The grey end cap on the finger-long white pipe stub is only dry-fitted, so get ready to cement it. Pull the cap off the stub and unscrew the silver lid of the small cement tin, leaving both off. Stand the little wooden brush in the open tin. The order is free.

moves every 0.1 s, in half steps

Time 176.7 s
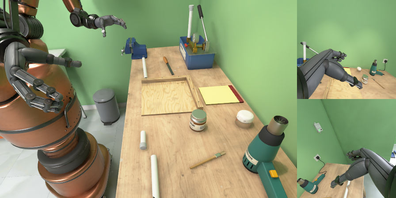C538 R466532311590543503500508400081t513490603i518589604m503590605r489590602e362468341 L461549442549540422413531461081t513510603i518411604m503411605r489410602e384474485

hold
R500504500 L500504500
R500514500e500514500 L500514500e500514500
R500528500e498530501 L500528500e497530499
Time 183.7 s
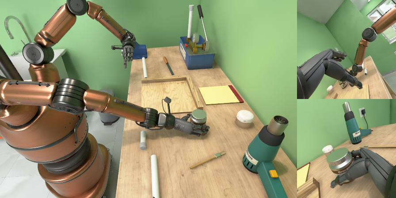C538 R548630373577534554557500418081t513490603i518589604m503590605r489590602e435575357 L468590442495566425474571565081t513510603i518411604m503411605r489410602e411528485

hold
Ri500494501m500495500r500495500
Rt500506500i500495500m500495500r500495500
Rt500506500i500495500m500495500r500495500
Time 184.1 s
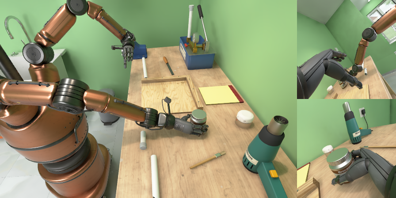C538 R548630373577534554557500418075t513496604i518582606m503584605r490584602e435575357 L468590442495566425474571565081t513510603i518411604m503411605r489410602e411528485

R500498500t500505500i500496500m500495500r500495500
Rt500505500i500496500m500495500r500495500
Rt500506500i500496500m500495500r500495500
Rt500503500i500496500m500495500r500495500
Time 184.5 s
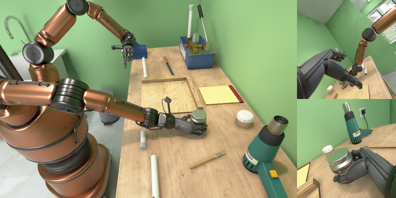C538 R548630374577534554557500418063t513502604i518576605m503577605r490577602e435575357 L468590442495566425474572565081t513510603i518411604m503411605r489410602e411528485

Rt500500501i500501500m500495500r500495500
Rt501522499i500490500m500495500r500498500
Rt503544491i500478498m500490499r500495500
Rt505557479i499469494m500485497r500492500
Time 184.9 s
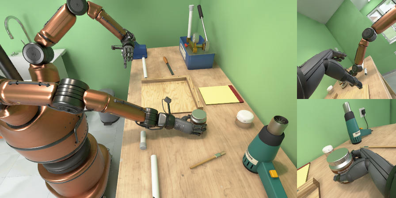C538 R548630374577534554557500418059t513503605i518575606m503576605r489576602e435575357 L468590442495566425474572565081t513510603i518411604m503411605r489410602e411528485

Rt505555480m500484497
R498488501t504554479i499468494m500482497 L500500500505502497500
R493470504i500467494r501491500 L502502499513510494500
R484452515500496500500m501482497 L503502498516514492500
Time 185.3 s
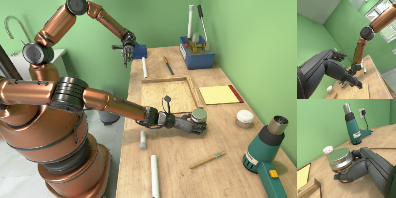C538 R548629374577534554557500418058t514505605i517575605m502576605r489575602e435572357 L468591442495568427476570567081t513510603i518411604m503411605r489410602e412528484

R464448530500488500500 L503502498516514492500
R448460545500482500500 L503502498516514492500
R437480554500476500500 L503504498518516491500
R432494560502472499500 L505504497519516493500
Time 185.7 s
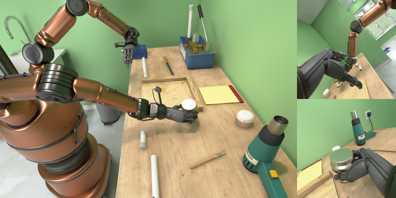C538 R537620383570535562566500425058t513505605i517575605m503576605r489573602e432559352 L469592442491578438489561579081t513510603i518411604m503411605r489410602e413528481

R430500561502472499500 L505502497519516493500
R428500562500470500500 L503502498516514492500
R429500564500470500500 L503504498516514492500
R430500561500472500500 L503504498518516491500
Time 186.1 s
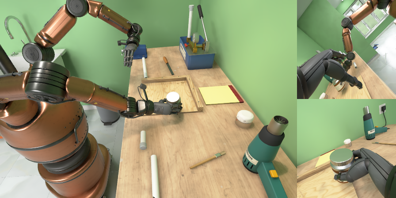C538 R522620397555534576581500441058t513505605i517575605m503576605r489573602e430555347 L470593442489586450502550586081t513510603i518411604m503411605r489410602e414529478

R430500561500470500500 L503504498518516491500
R428500562500470500500 L503502498518514491500
R428500562502472499500 L503502498516514492500
R431498563502472499500 L503504498516516492500
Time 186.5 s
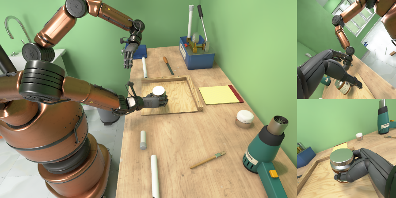C538 R506621411538534586591500459058t513505605i517575605m503576605r489573602e428553345 L471594441490592463515538591081t513510603i518411604m503411605r489410602e416528474

R431500563500470500500e499494503 L502506496518516491500
R431500563500470500500 L502504496519516493500
R431500563500470500500 L502502496517514494500
R432500560500472500500 L503504498516514492500
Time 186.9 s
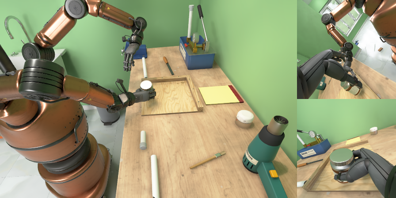C538 R491621425519534592598500480058t513505605i517575605m503576605r489573602e428552345 L472595441492597477527525593081t513510603i518411604m503411605r489410602e417528469

R437498557500474500500 L503504498518516491500
R444498550500478500500 L502504496518516491500
R453500542500482500500 L502504496516516492500
R462500534500484500500 L503504498516514492500
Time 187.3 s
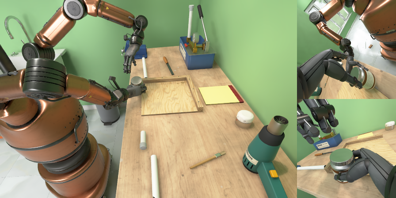C538 R478621436503534594600500497058t513505605i517575605m503576605r489573602e429552347 L473596441496599490540511591081t513510603i518411604m503411605r489410602e417528465

R472498527500488500500 L503504498518514491500
R482498516t503553479r501492499 L501504497515512493500e499498472
R492498505500496500500
hold
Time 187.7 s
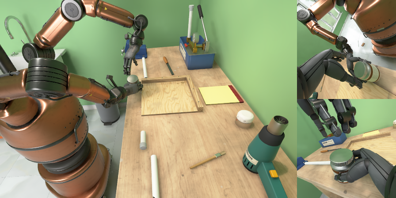C538 R474621440497534594600500503058t511505605i517575605m503576605r489573602e429553348 L474597441500600500547500588081t513510603i518411604m503411605r489410602e417528460

R500498500
hold
hold
hold
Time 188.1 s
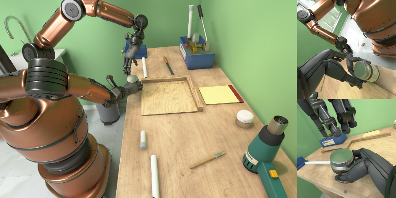C538 R474621440497534594600500503058t511505605i518575605m503576605r489574602e429553348 L474597441500600500547500588081t513510603i518411604m503411605r489410602e417528460

L497498499
hold
hold
hold
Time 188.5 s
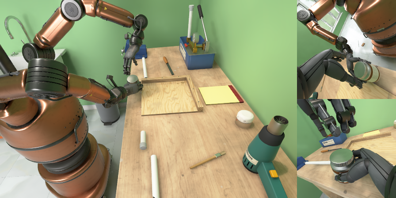C538 R474621440497534594600500503058t511505605i518575605m503576605r489574602e429553348 L473597441500600500547500588081t513510603i518411604m503411605r489410602e417528460

Rt507553480 L495518508t500496501i500505501m500505500r500505500
L491536515e505506492
L492544517i500506501m500505500r500505500e508508490
L495542510t500493501m500501500r500504500
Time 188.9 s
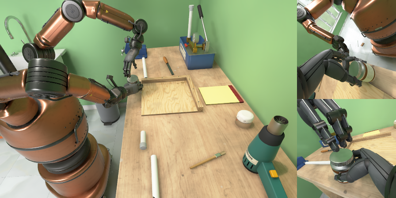C538 R474621440497534594600500503058t512505605i517575605m503575605r489573602e429553348 L472602443500600500547500588079t513507604i518416605m503415605r490414602e418529459

L497534507t500477502i500512502m500506501
L498526501t500490502i500505501m500503500
L499512498t501478500i500512501m500508500
L499504498t500511498i500494498m500499499
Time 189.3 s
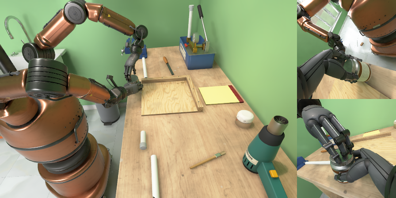C538 R474621440497534594600500503058t512505605i517575605m503575605r489573602e430553348 L472609444500600500547500588055t513490607i518425607m503420605r490418602e419531459

Lt500513498
Li500490498m500496500
L500498500t500509499m500497501r500498500
R500496500490502499500 L501492497m500498500
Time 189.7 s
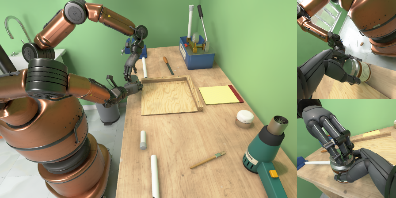C538 R474621440497534594600500503058t512505605i517575605m503575605r489573602e430553348 L472609444500600500547500588073t513503605i518417605m503417605r490417602e419531459

R500496500478502500500 L502488496
R499496503471500499500 L502488496
R499496503468500499500 L501494494
R498494501478500500500
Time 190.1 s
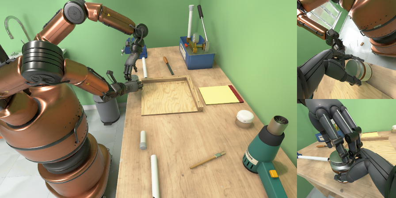C538 R474621440498552586600500502058t513505605i517575605m503575605r489573602e427542356 L472607443500600500547500588076t513505605i518417605m503417605r490416602e419530459

hold
hold
hold
R496510500t504551482i499469495m501484497
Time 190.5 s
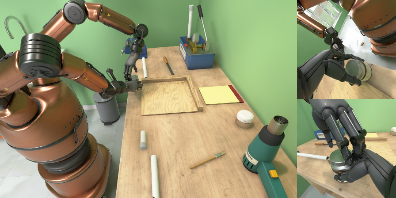C538 R474621440498555584600500502058t513505605i517575605m503575605r489573602e427540357 L473608443500600500547500588076t513505605i518417605m503416605r490416602e419530458

R490522499t503544488i499474497m501486498r501494500 L498498501
R487530499t502536492i500479498m500489498r501495500
R486532500t501528496i500484499m500492499r500496500
R488528500t500519498i500489500m500494499r500498500
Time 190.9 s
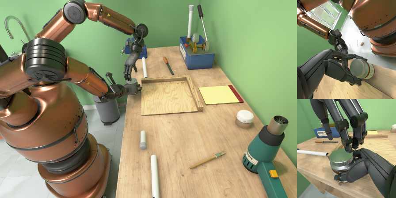C538 R472627440498555584600500502059t512504605i517575605m503576605r489573602e429544358 L472607443500600500547500588076t513505605i518417605m503416605r490416602e419530458

R494518499t500516499i500491500m500495500
R499510498t500514499i500492500r501499500
R499504498502500499500t501513500i500493500m500496500
R499504498512500500500t501512500i500494500m500497500
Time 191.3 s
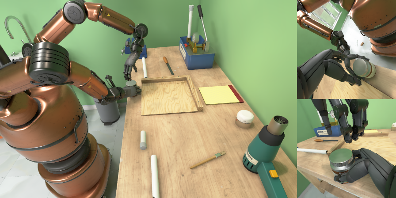C538 R471630440498554584600500502060t512503604i518575605m503576605r490574602e430547358 L472607443500600500547500588076t513505605i518417605m503416605r490416602e419530458

R499506498524500501500t501511500
R501506497530500502500t501511500i499495500r500499501e510558463
R499504498530500502500t501510500
R500502500520500502500t500510500m500498500r500499500
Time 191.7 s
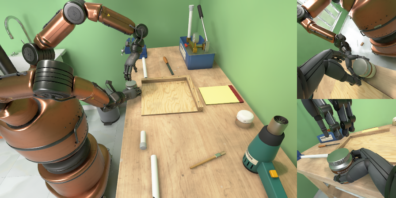C538 R471630440498537593600500502061t513503604i518575605m503576605r490575602e431557351 L472607443500600500547500588076t513505605i518417605m503416605r490416602e419531458

Rr499500500
Ri500496500
Rt500509500r500499500
Rt501514500i500493500m500496500
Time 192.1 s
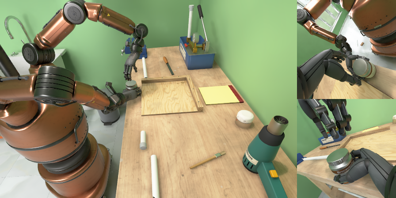C538 R471630440498534594600500502061t512503604i518575605m503576605r489576602e432559350 L472607443500600500547500588076t513505605i518417605m503416605r490416602e419531458

Rt502532496i499483499m500491499r501496500
Rt504549486i499472496m500485498r500493500
Rt505555480i499468494m500483497r500492500
Rt505555479i500467494m501482497r500491500
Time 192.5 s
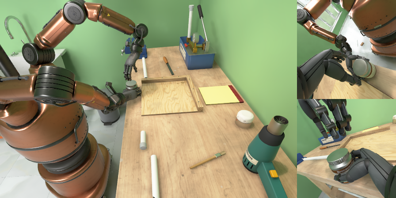C538 R471630440498534594600500502058t513505605i517575605m503575605r489575602e432559350 L472607443500600500547500588076t513505605i518417605m503416605r490416602e419531458

hold
R500498500i500466493r501491500
R500490500m500481496
R500480500
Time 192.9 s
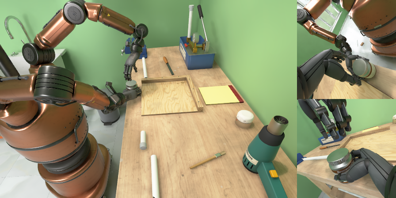C538 R471630440498534594600500502058t513505605i518575605m504575605r490575602e431559350 L472607443500600500547500588076t513505605i518417605m503416605r490416602e419531458

R506466501
R510460501
R513464501
R512474500
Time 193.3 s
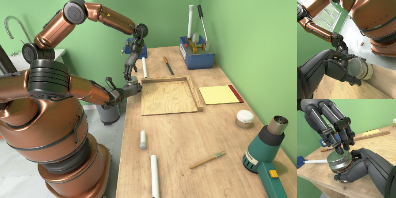C538 R472624440498534594600500502058t513505605i518575605m503575605r490575602e430553349 L472607443500600500547500588076t513505605i518417605m503416605r490416602e419531458

R507484500
R503494501
hold
hold
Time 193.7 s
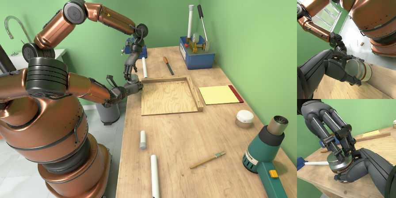C538 R474621440498534594600500502058t513505605i518575605m503575605r490575602e429552349 L472607443500600500547500588076t513505605i518417605m503416605r490416602e419531458

L499508498
L498518497
L498522497
L499516498
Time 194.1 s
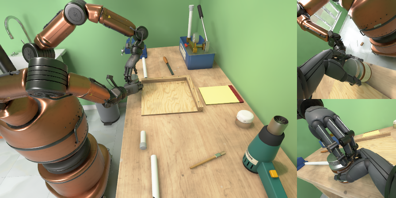C538 R474621440498534594600500502058t513505605i518575605m503575605r490575602e430552349 L472611442500600500547500588076t513505605i518417605m503416605r490416602e420532458

L500508500
hold
hold
hold
Lt500495500i500507501m500505500r500505500
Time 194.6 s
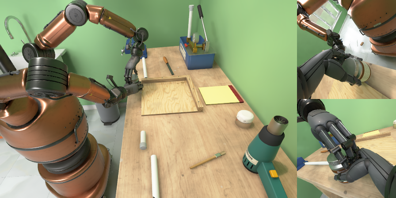C538 R474621440498534594600500502058t513505605i518575605m503575605r490575602e430552349 L472612442500600500547500588076t513505605i518417605m503417605r490416602e420532458

hold
Li500506500m500505500r500505500
Lt500497500i500504500m500505500r500505500
Lt500496500i500504500m500505500r500505500
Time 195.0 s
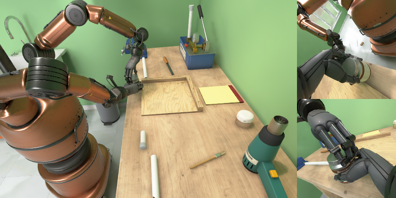C538 R474621440498534594600500502058t513505605i518575605m503575605r490575602e430552349 L472612442500600500547500588063t513499605i518425605m503423605r490423602e420532458

Li500505500m500505500r500505500
Lt500496500m500505500r500505500
Lt500496500i500504500m500505500r500505500
Lt500501500i500505500m500505500r500505500
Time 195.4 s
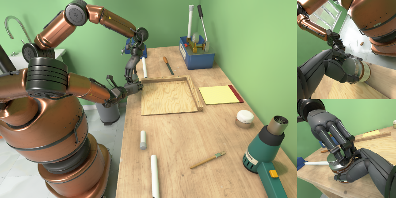C538 R474621440498534594600500502058t513505605i518575605m503575605r490575602e430552349 L472612442500600500547500588055t513496605i518429605m503428605r490429602e420532458

Lt500491500i500505500m500502500r500505500
Lt501469496i500516498m500507499
Lt504450485i499526494m500513497
R497498499500508500500 L497498499500490500500t505447480i499530492m500516496
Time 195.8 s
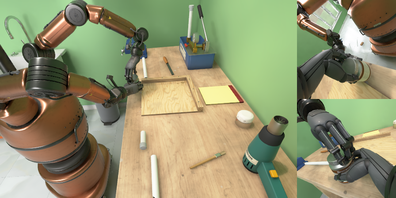C538 R474621440498534594600500502058t513505605i518575605m503575605r490575602e430552349 L472612443500600500547500588051t514493605i518430605m503429605r490433602e420532458

R496498500500524500500 L497498499500472500500t504448479i499533491m501519496r500508499
R495498503500536500500 L499498498500458500500t505449478i499534490m501520495
R493498504500540500500 L499498498500452500500i499533490
R492500503500542500500 L502498499500450500500t515448479i498530491
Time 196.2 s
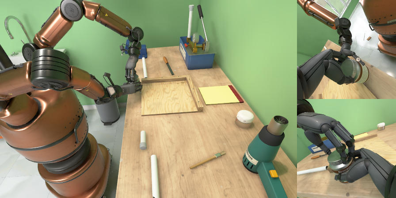C538 R474621440521533592597500478058t511506605i518575605m504576605r490576602e430550355 L472612442499600500519500598047t499492603i522435605m505429605r489431602e417527459

R490500504497542499500 L503498498499450498500t520448479i497527492
R490502504497544499500t508553479i498465493r501492500 L503498498501448497500t524448479
R490500504500544500500 L503496501502448499500t523447478m498520495
R494500502500544500500 L500498500500450500500i495530490r501509498
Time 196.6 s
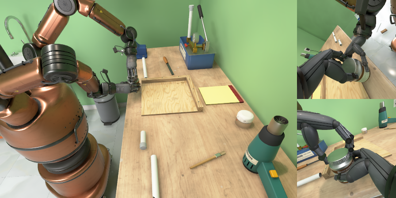C538 R474621440547534582587500450058t513505605i517575605m503575605r490575602e432550366 L472611442500600500484500599049t517492605i520431606m503430605r489436602e412521459

R498500501500542500500 L499498498500450500500
R499500503500542500500 L497498499500452500500t504449478i497534489r501507499
R498500501500542500500 L496498500500452500500
R498500501500534500500 L496498500500462500500t499450478r501502500
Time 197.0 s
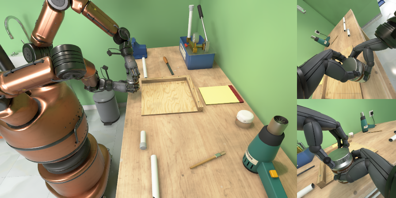C538 R473621441568534565569500427058t514504605i517574605m503575605r490574603e433555377 L472612442500600500451500587048t523491604i513430605m501431605r488439602e406516459

R502500499500518500500 Lt497450479r502497501
hold
Lt495450479i504534490r502501500
Lt495450479r502508498
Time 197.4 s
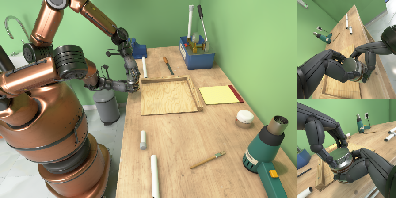C538 R473621441571534561565500424058t514504605i517574605m503574605r490574602e433556379 L472612442500600500447500585048t521491604i514430605m500431605r489436603e405515459

L498498501498478501500t493456484i504529493m504515496
Rt504555478m501483497r500493499 L502498499500438500500t491463489i502525495m504513497r501506499
L501498497500418500500t491470493i501520497m503511498r501505499
L500496500500426500500t494474496i500516498m502509499r501504499
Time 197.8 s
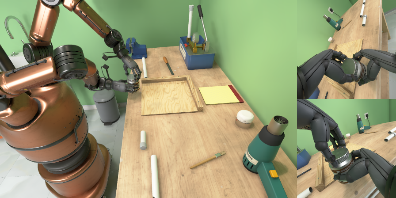C538 R473621441571534561565500424058t514504605i517574605m503574605r489574602e433556379 L473611441500600500416500555050t509493604i518432605m503429605r490434603e401511457

Rt503555478r501492500 L501498502500438500500t499477497i499513498r501504499e481486500
L502500503500440500500t502479498i499511499m501509499r500504499e485490481
L499500503501434502500t504480498r500503499
L500500500503426501500t504481499i498509499m501508499
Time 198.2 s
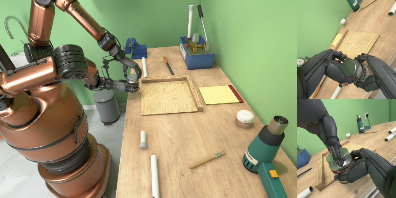C538 R473621441571534561565500424058t513504604i517574605m503574605r489574602e433556379 L473611442500600499401500510051t509494604i519432606m503429605r490433602e397509450

L502498499503418501500t503483499
L502498503501408502500t503483499
L503498505500400500500m500508499r500502500
L502498503503398501500t502484499
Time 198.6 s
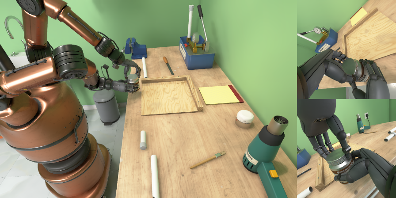C538 R473621441571534561565500424058t512504604i517574605m504574605r490574602e433556379 L474611442501600500417500445051t512494605i518431606m504429605r490433602e395512431

L501498502501398502500m500507499
L499498503500398500500
L500500504500400500500
L500498504499400503500i499509499
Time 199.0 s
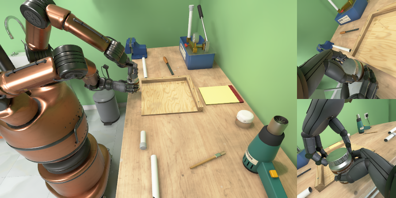C538 R474621440571534561565500424058t511504604i517574605m504575605r490574602e433556379 L475611443501600500477501403052t512494605i518431606m503430605r490434602e400522421

L498498504499400503500
L496498505499398503500
L496498505498398501500
L496496505498400501500
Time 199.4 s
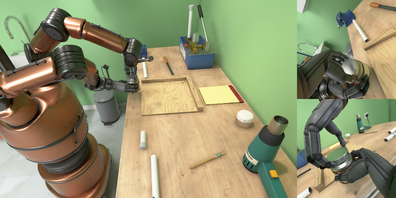C538 R474621440571534561565500424058t511504604i517574605m504575605r490575602e433556379 L474611443500600500550500413051t512495605i518431605m503430605r490434602e413536421

L495494503500420500500
L497488502501458502500
L498486501t502484499i498509499
Rt507555478i500467493r501492500
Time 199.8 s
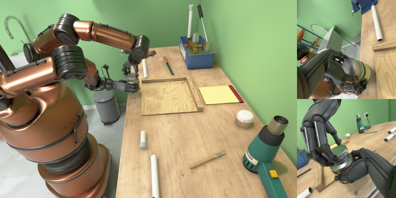C538 R474621440571534561565500424058t511504604i517574605m504575605r489574602e433556379 L474609443500600500572501431052t512495605i518431605m503430605r490434602e419542426

hold
hold
hold
R498500501 L501480497500506500500
